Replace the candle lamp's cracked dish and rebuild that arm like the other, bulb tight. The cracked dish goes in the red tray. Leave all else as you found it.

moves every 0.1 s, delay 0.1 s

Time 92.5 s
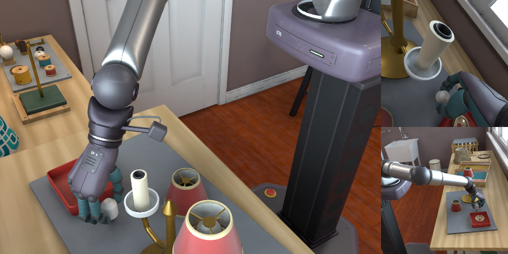C537 R462640368509598515450517415030t515524625i524568626m507569626r490541565l479539559e488544462

Rt500506500i499493500m500494500
Rt500503499i499497499m500498499
Rt501508497i499496498m500497498l500500499
Rt501514496i499494498m499495498r500500497l500500497
R501497500t501517496i499492498m499494498l501500497
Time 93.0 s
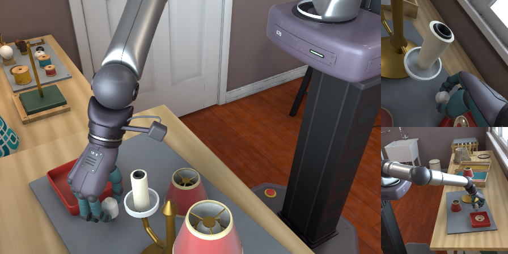C537 R462640368509598515450517415025t515526624i524565626m507566625r490541565l479539559e488544462

R501485500m499493498
R501469500499499500500t501514496m500493497r499500497l501501498
R502452500i498491497l501500498e504476512
R504441499499499500500r500500497l500500498e505473512
R507435497499499500500r500501497l500500498
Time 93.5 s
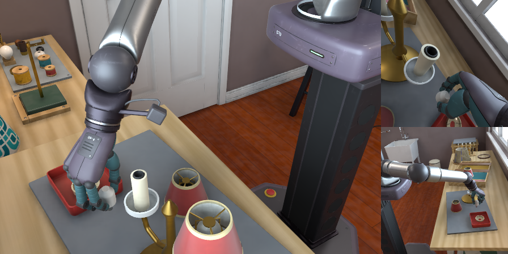C537 R462629368508599514450517415023t515527624i524565626m506566625r490541561l479540555e489540464

R510433495499499501500
R514434492i499492498r500501497l500501498
R518436488499499501500
R524440484499498500500
R529446481r499501499l500501499
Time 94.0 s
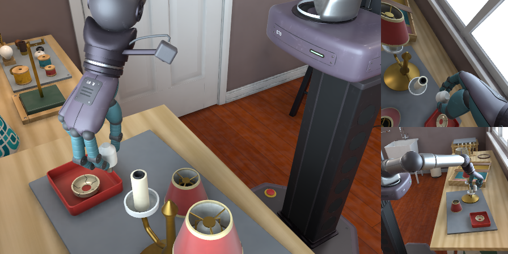C537 R467601365507599513451514414023t515527624i524565626m506566625r490541557l479541552e492525467

R533461478
R533479478500499500500
R525498483
R515510490
R506512497499500500500
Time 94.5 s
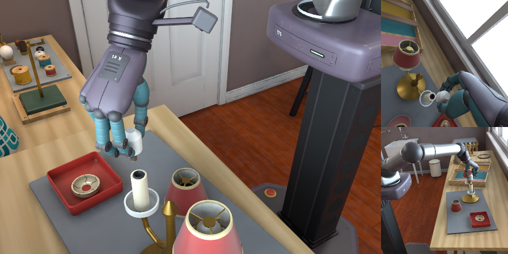C537 R480589356506599513453514413023t515527624i524565626m506566625r489542557l478541552e495516462

hold
hold
hold
R501504500499500500500
R501508499498500499500
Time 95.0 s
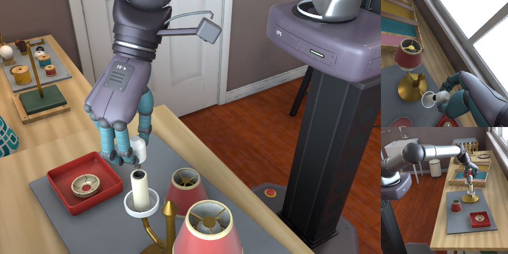C537 R481592355507599512453513413023t515527624i524565626m506566625r489542557l478541552e495517461

R501512499
R500511500
R500508500
hold
hold
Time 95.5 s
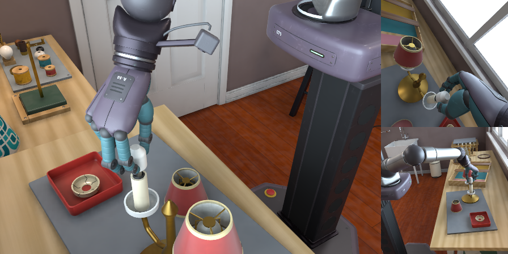C537 R481596355508599510453512412023t514527624i524564626m506565625r489542557l478541552e494519461

R501501500500516500500t502518495i499491497r500501499
R501502501500533500500t503522494i499490497m500492497e509477482
R500502501500551500500l500500499
R500502501500559500500i498490497
R500501501500564500500t505522494m499491497
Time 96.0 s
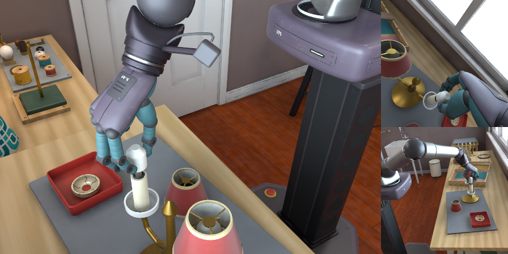C537 R481596355512599506423513437022t513527624i524563625m506565625r490543556l478542551e496513456

R500501501500566500500e511489451
R500501502500566501500
R501501502500566501500
R501501502501566500500
R502501501501566500500
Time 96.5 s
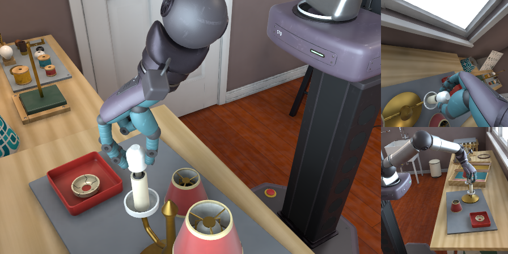C537 R480596355512599494405513527022t513527624i524563625m505565625r490543556l478541551e501507437

R502502501501566500500
R502502501500566500500
R502502501500566500500e500528471
R503502501500566499500t507521493i498489496
R503502501500565499500
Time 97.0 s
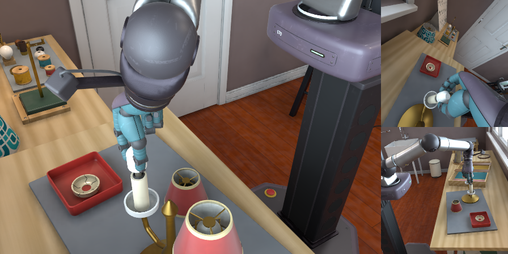C537 R480596355501599487469513594022t513528624i524564625m505566625r490543556l478541551e503514420

R503502500500565499500
R502502500500566500500
R502501500499566500500t503520494i498487496
R502501500499566500500
R501502500499566499500
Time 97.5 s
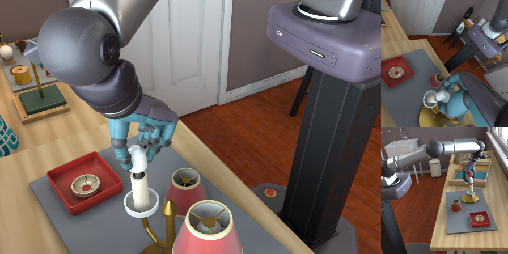C537 R480597355490599491560513579022t516529624i524566625m505566625r490543556l478541551e502524416

R501502500499566499500
R501502499499566499500
R501502499499566500500e482504546
R501501499499565500500e482505551
R500501500499560500500e484508554
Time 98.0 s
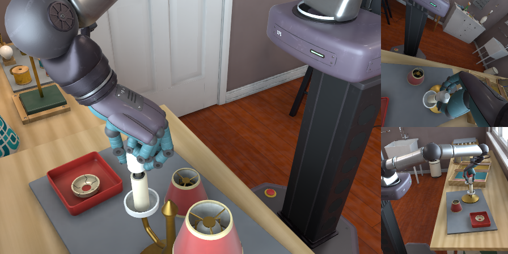C537 R481597355486599503599514495022t516528624i524565625m505565625r490543556l478541551e496525427

R500501500499553499500t501521494
R500501500499535499500
R501501500499518500500
R501501500499506500500
hold
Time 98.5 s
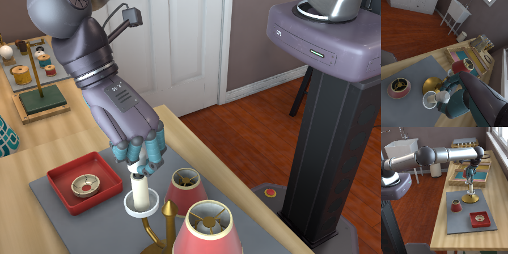C537 R481597355491599509580513442022t516527624i524564625m505565625r490543556l478541551e492525444

hold
Rt501516496i499491498m501494498
Rt500506499i500497499m500498499
R501500501t500499500i500501500m500501500
R501500501500498500500t500497500i500503500m499503500
R500500501500484501500t500495500i499505500m500505500
R501500501500467501500t500494500i499508500m500508500r500498504l501499504
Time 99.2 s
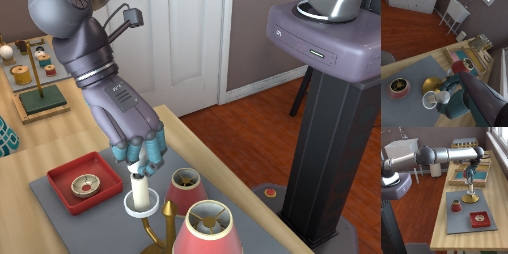C537 R481597355491599509580513442027t515525625i524567625m505567625r490543556l478541551e492525445

R501499502500451501500t500496500i500506500m501506500r500499504l500499503
R501499502500442501500m501503500r500498507l501498506
R501499502500437501500r500500504l500499503
R501499502501435501500r500500504l500500503
R500499502501435501500r500500502l501500502
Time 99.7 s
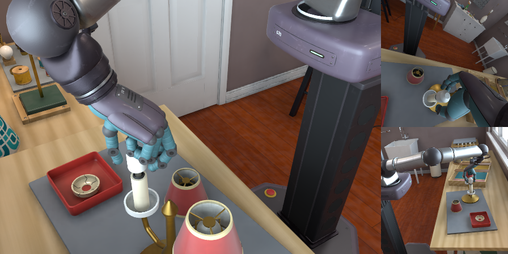C537 R480597355486599498598514514038t515520625i524573625m506573625r490541562l478539556e494530431

R500498502501435501500r500500502l501500502
R499498502500435501500e515484475
R499498502500435501500t500501500r500500501l500500502e516473482
R499498502500435500500r500499501
R499499502500435500500
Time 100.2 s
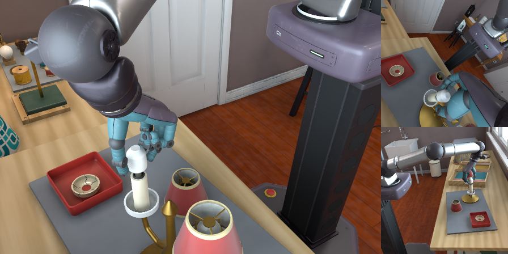C537 R480597355492599487544516588038t515520625i524573625m506573625r490541565l478539559e500527418

R499499502500435500500r500499501
R498499502500435500500
R499499501500435500500
R499499501500435500500
R500499500500435500500
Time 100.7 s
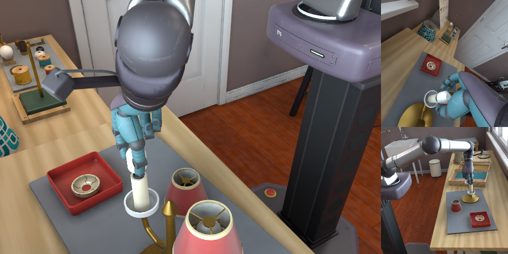C537 R480597355507599486452516586038t515521625i524573625m506573625r490540566l478539560e501517422

R500499500500435500500
R501499500500435500500
R501499500500435499500
R501499500500435499500
R501499500500435499500e490507545
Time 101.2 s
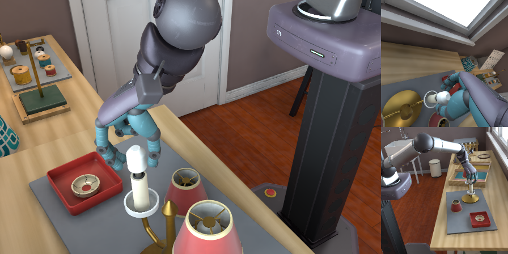C537 R480597355516599498402516508038t515521625i524573625m506573625r490540566l478539560e500510437

R501499500500435500500
R501499501500436500500
R501499501500441500500e487528535
R501499501500449500500
R501499500499466500500
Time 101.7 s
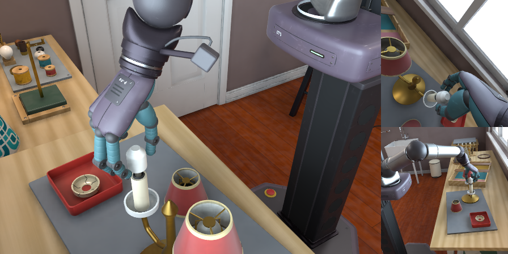C537 R480597355511598514435517426038t515521625i524573625m506573625r490540566l478539560e495515455

hold
hold
hold
hold
R501499502500500499500t500505500i500495500m500496500
hold
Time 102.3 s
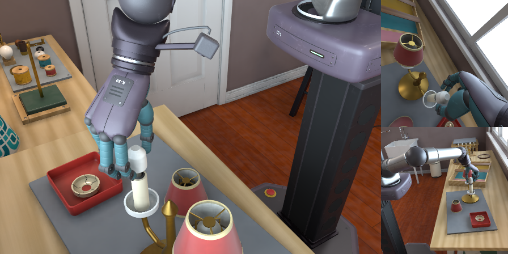C537 R480597355508599515453517413038t515521625i524573625m506573625r490540566l478539560e493521459

R501498502t499505500i500495500m500496500
Rt499505500i500495500m500496500
Rt500504500i500495500m500496500
Rt500500499i500495500m500496500
Rt500504499i499498499m500499500
R501500501500502500500t501513497i499494498m500496498r500500498l501500498
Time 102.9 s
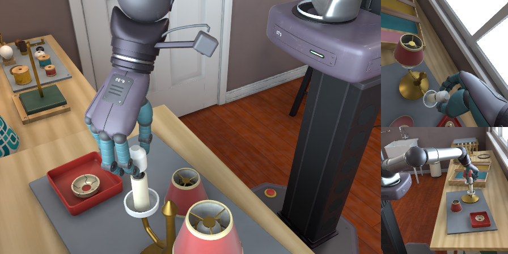C537 R480596355508599515453517413026t515526625i524566626m506567625r490540566l478539560e493521459

R501500502500516500500t502521494i498491497m499493497r500500497
R500499502500533500500t502523493i498489497m499491496l501500497
R500499502501549500500r500500497e511472474
R499499502501558500500m500490497r500500497l501500497
R499499502500563500500t502520494
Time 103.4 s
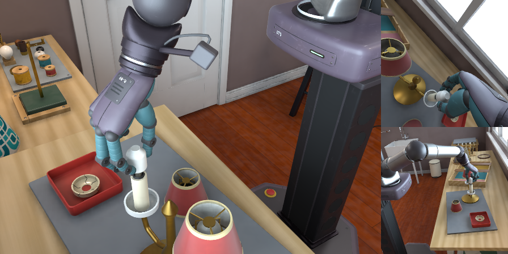C537 R481596355514598511424518438023t515529624i524566625m506567625r490540562l479539557e495515455

R499499502500565501500r500500497l500500498
R500499502500566501500r500501497l500500498
R500499503500565500500e507503456
R501499503500565500500t502521493r500501498l500501498
R501499503500565500500
